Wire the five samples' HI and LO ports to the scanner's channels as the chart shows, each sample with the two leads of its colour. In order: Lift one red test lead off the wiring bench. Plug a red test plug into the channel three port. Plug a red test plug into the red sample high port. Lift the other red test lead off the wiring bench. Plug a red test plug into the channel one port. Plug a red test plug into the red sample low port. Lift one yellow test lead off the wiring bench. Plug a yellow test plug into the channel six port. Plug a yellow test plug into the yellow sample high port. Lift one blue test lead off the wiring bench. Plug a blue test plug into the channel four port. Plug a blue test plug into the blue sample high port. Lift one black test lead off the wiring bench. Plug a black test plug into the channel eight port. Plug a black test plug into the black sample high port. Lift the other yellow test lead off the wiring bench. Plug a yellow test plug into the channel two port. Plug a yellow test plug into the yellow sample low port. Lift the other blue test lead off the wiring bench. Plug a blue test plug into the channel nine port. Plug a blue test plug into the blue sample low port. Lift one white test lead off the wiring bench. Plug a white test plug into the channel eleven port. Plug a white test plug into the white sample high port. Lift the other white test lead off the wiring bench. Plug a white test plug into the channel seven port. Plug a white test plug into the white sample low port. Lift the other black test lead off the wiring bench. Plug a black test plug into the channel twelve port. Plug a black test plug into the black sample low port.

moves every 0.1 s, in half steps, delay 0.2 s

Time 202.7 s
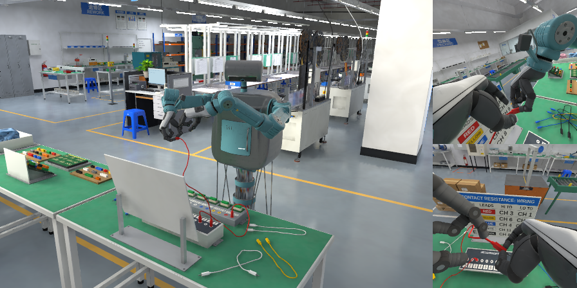C517 R451613619554581475426531441001t518535606i519556608m506545562e435587716 L461597613459584536589528536015t515474624i515432626m506457574e559599633

hold
hold
L500502500
hold
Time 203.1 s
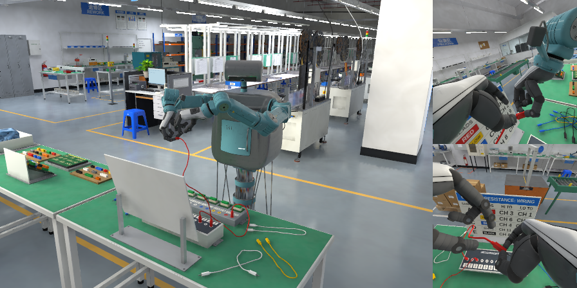C517 R451613619554581475426531441001t518535606i519556608m506545562e435587716 L457598611459584536589528536015t515474624i515432626m506457574e553597635

hold
hold
L496512502511496495500
L489526505521492491500
L487532506526492487500
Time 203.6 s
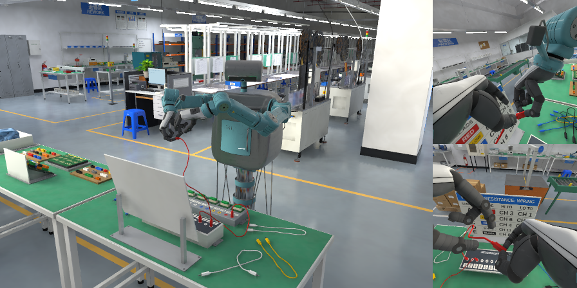C517 R451613619554581475426531441001t518535606i519556608m506545562e435587716 L457598611459584536589528537015t515474624i515432626m506457574e553597635

L487532505524492487500
L487528508515494492500
L488526513
L493520511
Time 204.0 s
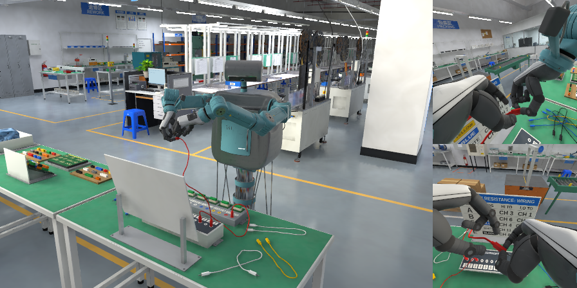C517 R451613619554581475426531441001t518535606i519556608m506545562e435587716 L455604613463580547588514545015t515474624i515432626m506457574e549597637

L495512507
L498506504
hold
hold
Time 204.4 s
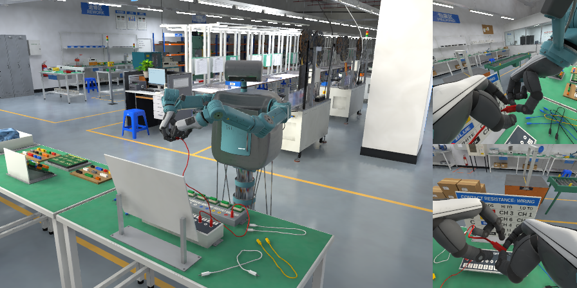C517 R451613619554581475426531441001t518535606i519556608m506545562e435587716 L453608615464579549588512546015t515474624i515432626m506457574e549599637

hold
Lt500497501i500506500
hold
Lt500496500i500506499
Lt500495500i500507500
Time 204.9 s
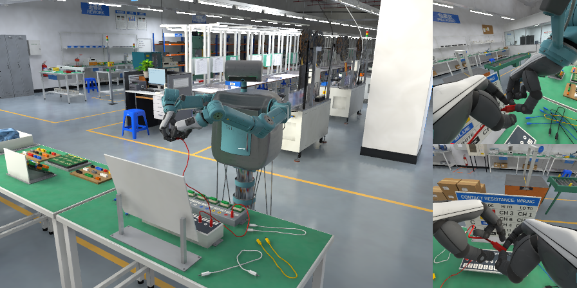C517 R451613619554581475426531441001t518535606i519556608m506545562e435587716 L453608615464579549588512546013t515473624i515435626m506457574e549600637

Lt500495500
Lt500495500i501505500
Lt500495500i500502500
Lt500495500
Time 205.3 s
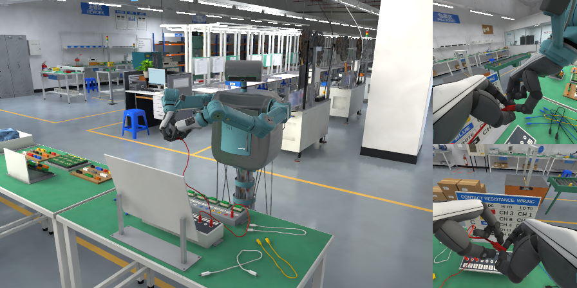C517 R451613619554581475426531441001t518535606i519556608m506545562e435587716 L453608615464579549588512546004t515468625i516441626m506457574e549600637

Lt500496499i501507498
Lt501487495i503517494m500500498
Lt502478491i505526489m500500497
Lt503475489i505527487m500500497
Lt503475489i506527487m500500497
Li505527487m500500497
Lm500500497
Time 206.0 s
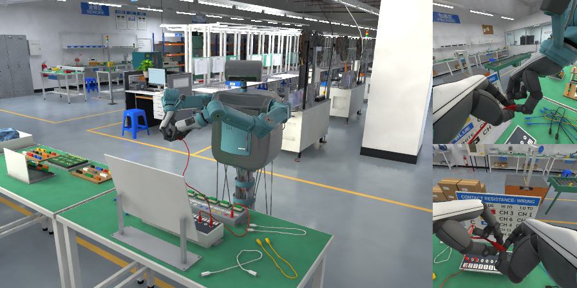C517 R451613619554581475426531441001t518535606i519556608m506545562e435587716 L453608615464579549588512546000t515464624i516444626m506457571e549600637

Lm500500497
hold
Rt500513493i503487491 Lm500500497
Rt500505498i501495497
Rt500499500i500501500 Lm500500497
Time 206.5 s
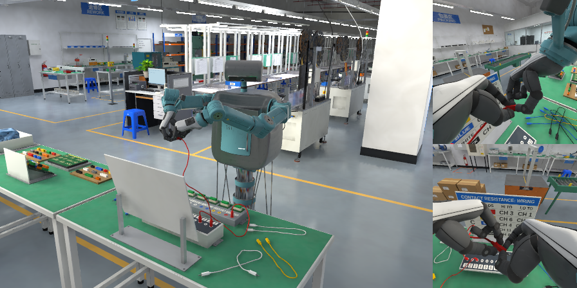C517 R451613619554581475426531441001t518535606i519556608m506545562e435587716 L453608615464579549588512546000t516464624i517444626m506456567e549600637

Rt500499500
Rt500498500i500502500
Rt500497500i500503500 Lm500499499
Rt500494500i499508500m500499502
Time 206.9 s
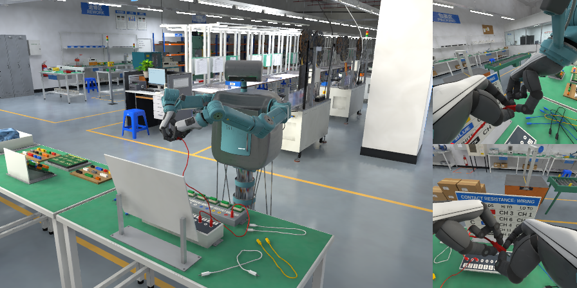C517 R451613619554581475426531441002t518534606i519557608m506545562e435587716 L453608615464579549588512546000t515464624i517444626m506456564e549600637

Rt499493501i498509500m500498506
Rt499496500i499507500m500498507
Rt499500500i500502500m500499507
R500498500m500500506
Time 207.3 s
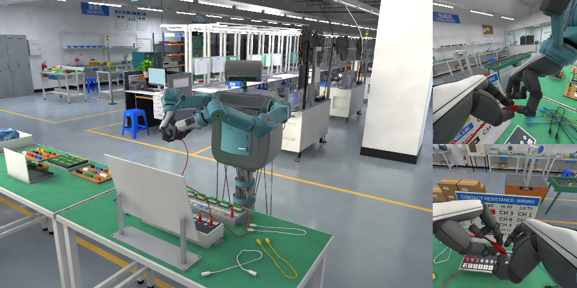C517 R451613619554581475426531441012t518527607i517565608m506544566e435587716 L453608615464579549588512546000t515464624i517444626m506455563e549600637

R496492503t500502500i500499500
R489484505i500499500m500501503
R481472510
R476464513m500500501
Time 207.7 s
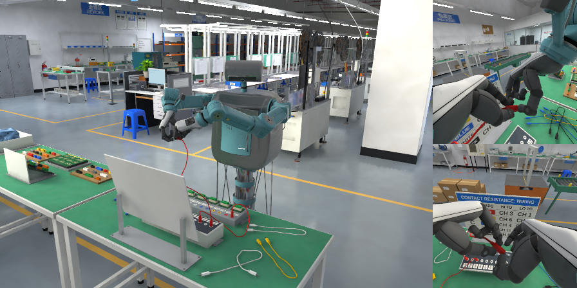C517 R450612619554581475426531441011t517528607i517566608m506543573e435587716 L453608615464579549588512546000t515464624i517444626m506455563e549600637

R476468517500498502500 L504502500490502497500
R481478524500496504500 L512508499481504492500e517492492
R489494537497492506500 L531520498473506489500
R494506546497488506500 L549534498467506488500
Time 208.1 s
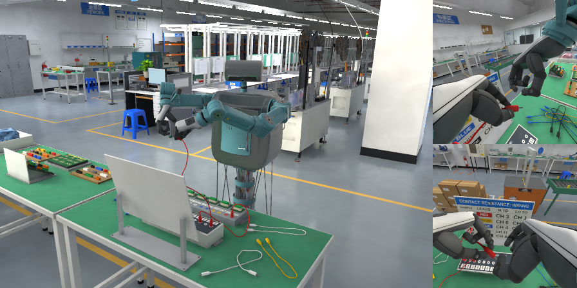C517 R446605622553581476426530440011t517529607i518565608m506543574e434584718 L454609615465582545588512545000t515464624i517444626m506455563e549600637

R498516550499488506500 L564548500465508486500
R502520551499488506500 L576560501467508486500
R504522551497490506500e464514548 L582568502471506488500
R504522549497490506500 L582570508473506489500
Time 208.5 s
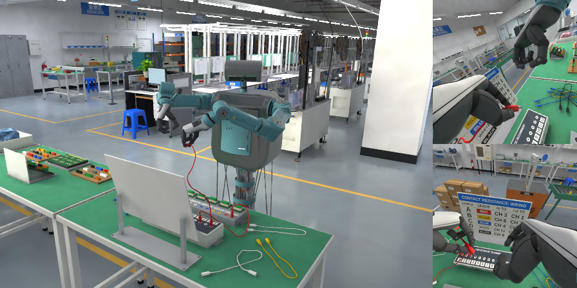C517 R445607632551583478429526434010t517529607i518565608m506543574e426586726 L465617614475593526592514538000t515464624i517444626m506455563e560603633

R504524549499490506500 L577572511473506489500
R504526549500490504500 L575574515473506489500
R504524549500490504500 L574576519475506489500t505476490
R504524547499490506500 L572578523475506487500
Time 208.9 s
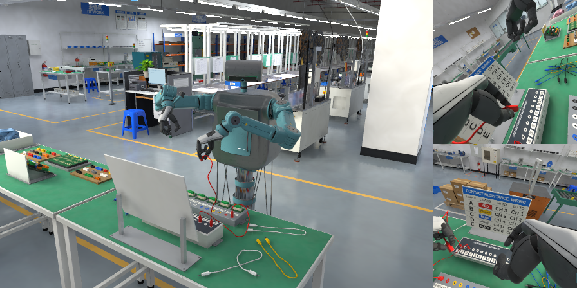C517 R445612643548585480433521429010t517529607i518565608m506543574e419590736 L482633615483598506594514531000t515464624i517444626m506455563e578611630

R505524545499488508500 L570580525475506489500
R505522541497486508500 L567582528475506489500
R503514529497486508500 L561584532475506489500
R502508514499490506500 L556588533473506487500
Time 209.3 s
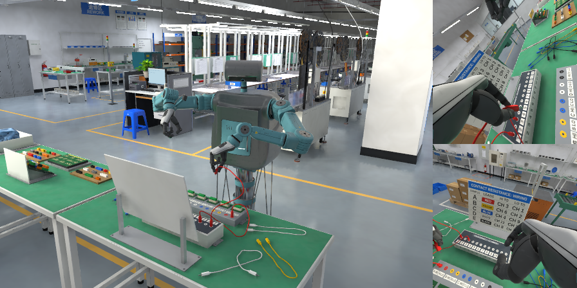C517 R446616651546587482437518424010t517529607i518565608m506543574e415594745 L496647618490599490596512526000t516464624i517444626m506455563e594617633

L550592532471506486500
L543594531469506486500e527532523
L529592528467506486500e509538521
L514588520465506486500
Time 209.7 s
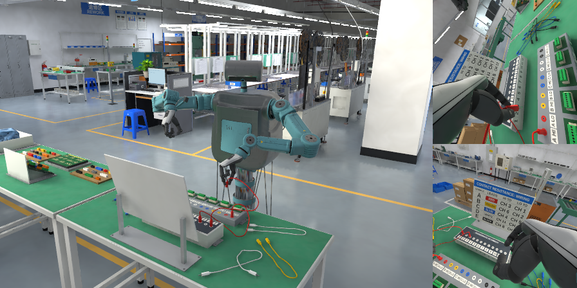C517 R446619655544589484442514420010t517529607i518565608m506543574e413595748 L509668625499595469598507519000t516464624i517444626m506455563e605623638

L496584503467506488500
L480574483473506491500
L473556473485504494500
L474536469494502497500
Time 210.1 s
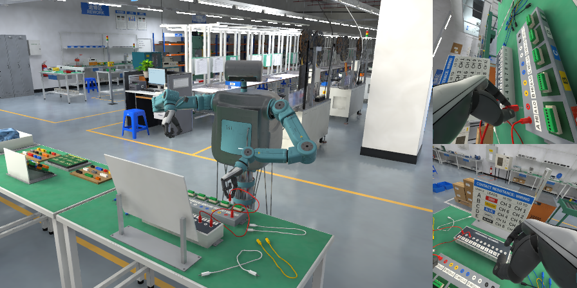C517 R446619655544588484442514420010t517529607i518565608m506543574e413595748 L511686627506585447599502513000t516464624i517444626m506455563e605633642

L483516478
L493504491
L500500498500500500500
L500500500
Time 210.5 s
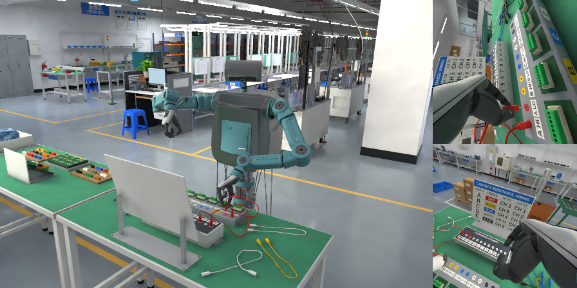C517 R446619655544589484442514420010t517529607i518565608m506543574e413595748 L507692621507582443599500512000t516464624i517444626m506455563e599637643

L500500500
hold
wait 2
L500508498497500506500
L502518496495500509500
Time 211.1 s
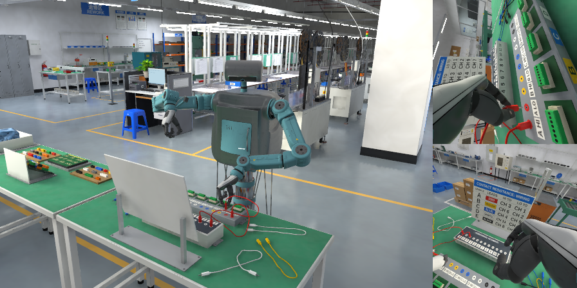C517 R446619655544588484442514420010t517529607i518565608m506543574e413595748 L507692621507582443599500512000t516464624i517444626m506455563e598637643

L502516496
L500510498
L498506500
L500510502
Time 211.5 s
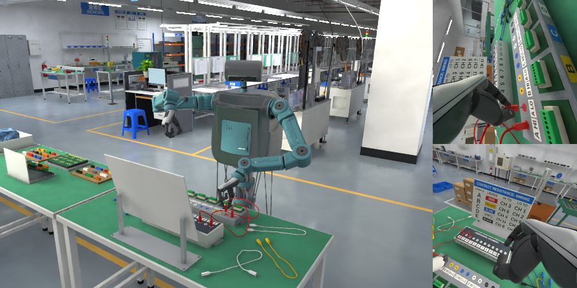C517 R446619655544588484442514420010t517529607i518565608m506543574e413595748 L507695621504581442599504512000t516464624i517444626m506455563e600639645

L502510500
L502510500
L500506500
hold
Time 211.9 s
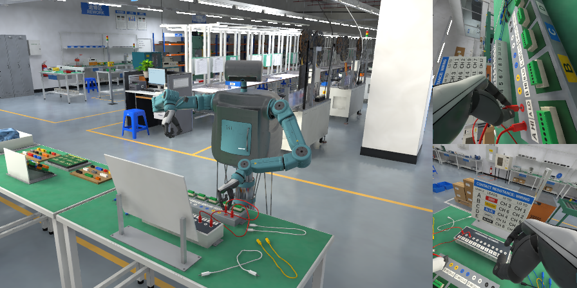C517 R446619655544588484442514420010t517529607i518565608m506543574e413595748 L507696621503581441599505512000t516464624i517444626m506455563e600639645

hold
hold
L500508500t504472488i506531484
L502514500t505469485i507534481
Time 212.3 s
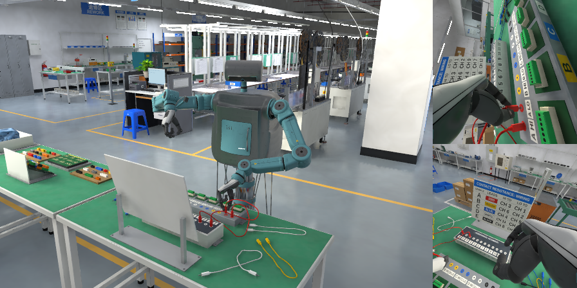C517 R446619655544588484442514420010t517529607i518565608m506543574e413595748 L507697621503581441599505512000t516464624i517444626m506455563e600640646

L504518502t505468485
L506522503
L508524501
L512528501
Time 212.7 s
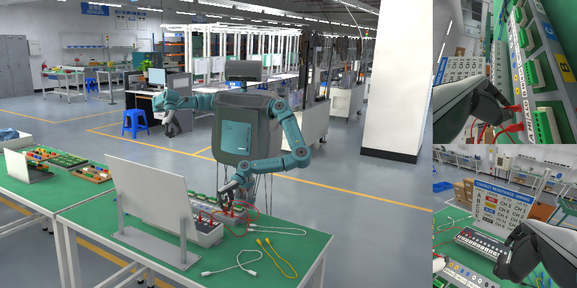C517 R446619655544588484442514420010t517529607i518565608m506543574e413595748 L507698621503581441599505512000t515464624i516444626m506455563e600640646

L514532504
L514530502
L514530504t506468484i507534481
L512526501
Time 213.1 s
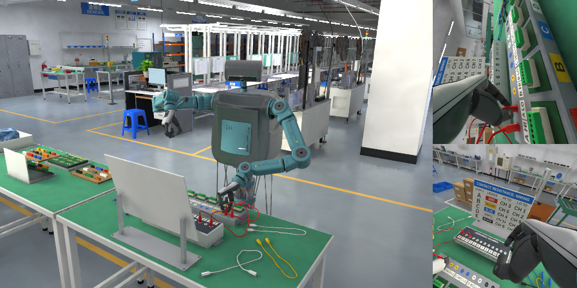C517 R446619656544588484442514420010t517529607i518565608m506543574e413595748 L507700621502580441599506511000t513463624i516444626m506455563e600641647

L506512499e497494494
L502500496
L500498496
hold
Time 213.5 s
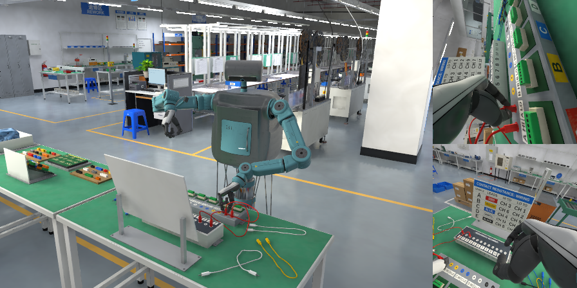C517 R446619656544588484442514420010t517529607i518565608m506543574e413595748 L508701621502580441599506512000t511462623i516443626m506455563e600641647

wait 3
Lt503483494i503519493
Lt499500500i500501500
Lt500501500i500499500
Lt500502500i500499500
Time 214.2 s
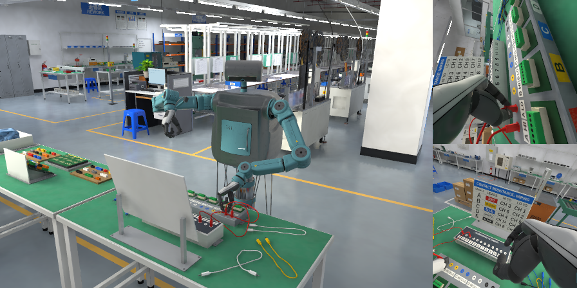C517 R446619655544588484442514420010t517529607i518565608m506543574e413595748 L508700621503581441599505512000t512463623i516442626m506455563e600641646

Li500499499
Lt501502500i500498499
Lt501508500i499492499m500500502
Lt502509501i499490499m500501507
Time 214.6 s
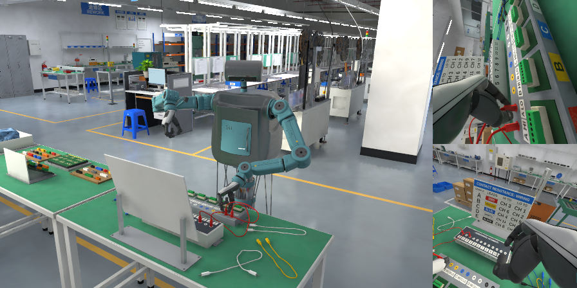C517 R446619655544588484442514420010t517529607i518565608m506543574e413595748 L508700621503581441599505512003t512465624i516439626m506455563e600640646

Li499493499m500500505
Lt502503501i500499500m500500503
R500500500502504502500 L500494504t501501500m500501504
R500500500505514505500 L499484508
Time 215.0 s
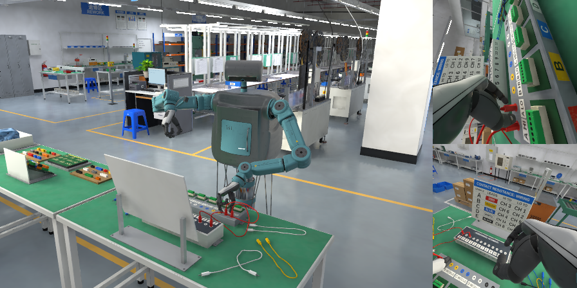C517 R446619655544588484442514420010t517529607i518565608m506543574e413595748 L508700621503581441599505512015t514473624i515431625m506456569e600640646

R502500502509522509500 L501472510m500501504
R505502505513528512500 L500460514
R505506507514532514500 L505454525m500499502
R505514507514534514500e516476466 L514452538
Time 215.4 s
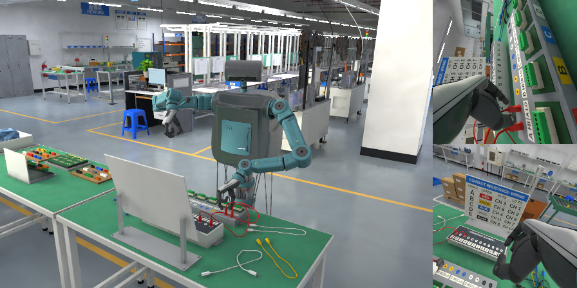C517 R446619655539590484435515426010t517529607i518565608m506543574e414593746 L508697622503581441599505512014t515474624i516432625m507457572e600640646

R503522506514534514500 L522446549
R505534509514534514500 L525434555502498498500
R505552509514532514500 L519420547502496498500
R503566508514532514500 L501408526500496496500e481478477
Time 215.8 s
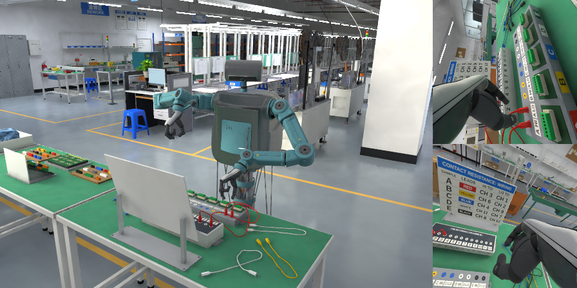C517 R447621657527595485418514445010t517529607i518565608m506543574e417589739 L510686630503581441599505512015t514474624i516432625m507456574e603637645

R503580508514532514500 L480408500500496496500e457472469
R503590508514534514500e527526457 L459414475500496496500
R505594507514534514500e532514455 L445426457502496496500
R503586504512532514500e538502450 L436436448502496498500
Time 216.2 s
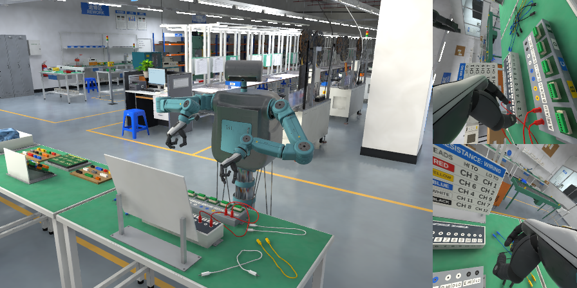C517 R447637659513599491405509471011t517529607i518565608m506543574e422592731 L510666635506581442599503515015t515474624i516432625m507456574e600633641

R502568502512528514500e538496454 L442450449
R500540500509522509500e530496465 L453466456500498498500
R502516500505514507500e521496478 L469480470500498498500
L485490488
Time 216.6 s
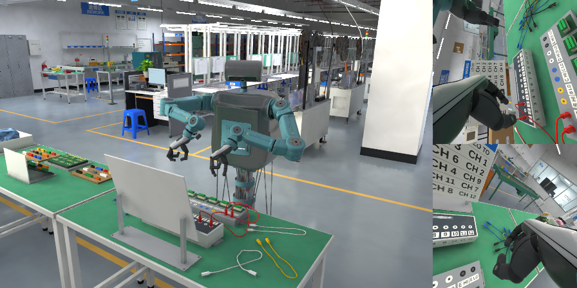C517 R447653660503600498400502491011t517529607i518565608m506543574e429594722 L499655626509582443599501517015t515474624i516432625m507456574e587627636

R500500500502502500500
hold
hold
hold
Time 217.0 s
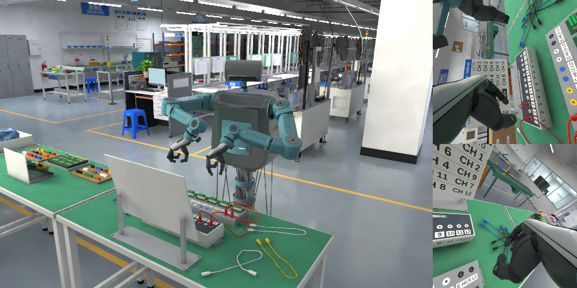C517 R447655660500600500400500498011t517529607i518565608m506543574e431593719 L495652622510582444598500518015t515474624i516432625m507456574e583625635

hold
B500502500
B500506499
B500513497
B499520495
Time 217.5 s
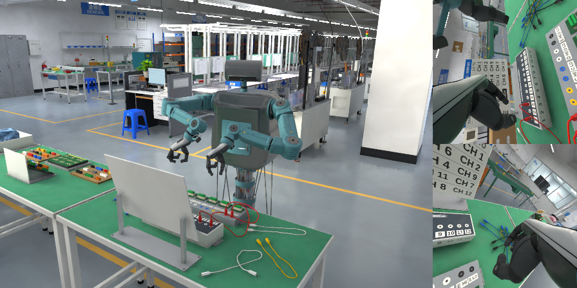C517 R447655660500600500400500498011t517529607i518565608m506543574e432593719 L495652622510582444598500518015t515474624i516432625m507456574e583625635

B499527494
B499533493
B499539491
B499544490
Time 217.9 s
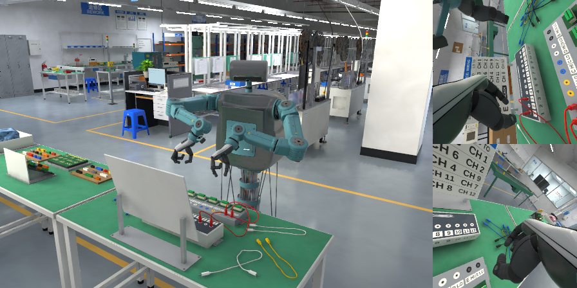C517 R454655656500600500400500500011t517529607i518565608m506543574e438593716 L502652617509582443599500516015t515474624i516432625m507456574e589625630

B499549489
B499554488
B499558487
B499562486
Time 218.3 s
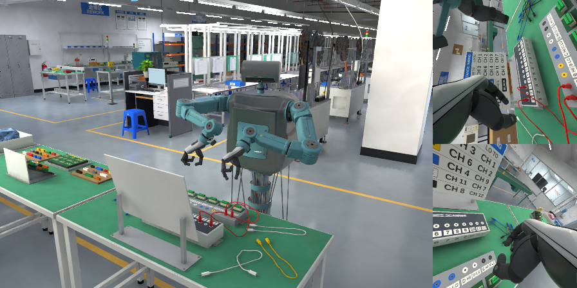C517 R468655648500600500400500503011t517529607i518565608m506543574e453593709 L514652607507582443599500513015t515474624i516432625m507456574e601625618

B499566485
B499568484
B498570484
B498571484
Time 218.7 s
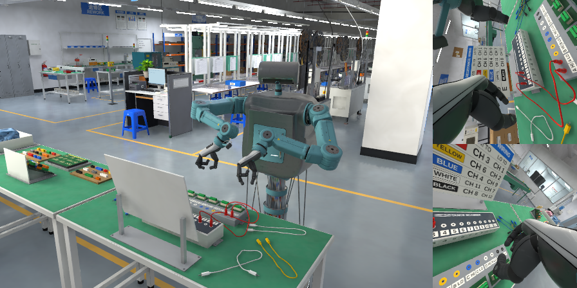C517 R487655636500600500400500507011t517529607i518565608m506543574e474593697 L531652593505582443600500509015t515474624i516432625m507456574e618625600

B499572484
B499572484
B499571484
B499569484
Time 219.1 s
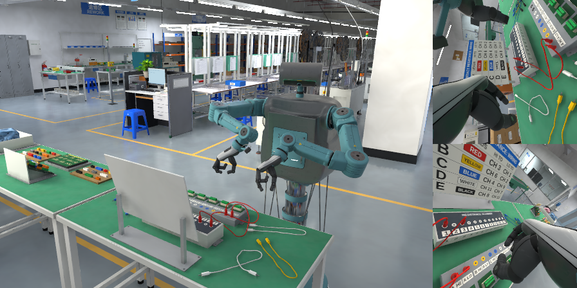C517 R508655621500600500401500512011t517529607i518565608m506543574e497593683 L550652576502582443600500504015t515474624i516432625m507456574e636625579

B499568484
B498566485
B498562486
B499558487
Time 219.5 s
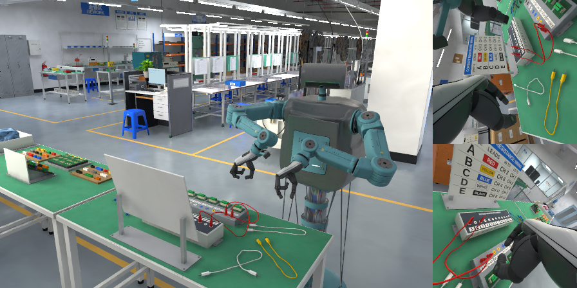C517 R527655605500600500401500517011t517529607i518565608m506543574e520593668 L567652559499582443600500499015t515474624i516432625m507456574e654625557

B499554488
B499550489
B499545490
B499539491
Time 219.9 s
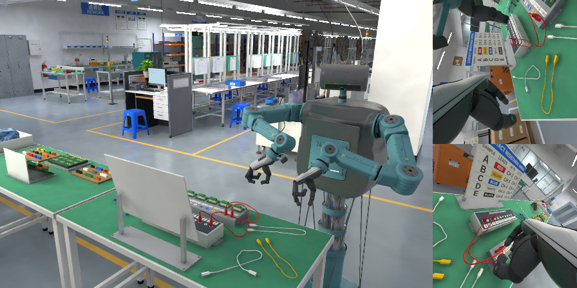C517 R542655592500600500402500521011t517529607i518565608m506543574e538593654 L580652544497582443600500495015t515474624i516432625m507456574e667625539

B499533492
B499527494
B500520496
B500513497
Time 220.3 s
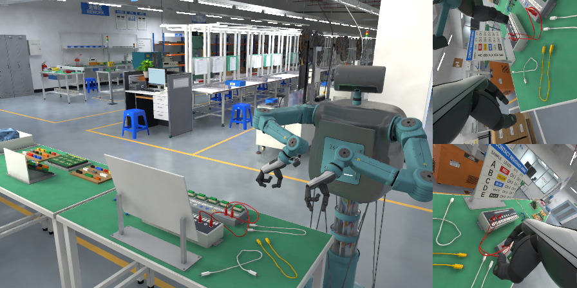C517 R552655583500600500403500523011t517529607i518565608m506543574e550593645 L589652534495582443600500492015t515474624i516432625m507456574e676625525

B500506498
L498500502
hold
hold
